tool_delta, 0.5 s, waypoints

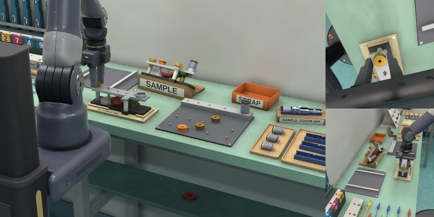R -213 700 1708, 0 100 0, 43 0 90, 32. Base. Camera 782, 1 42 91, 100 -1 0

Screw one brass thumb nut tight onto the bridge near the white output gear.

R500499500499500377500 B500500500
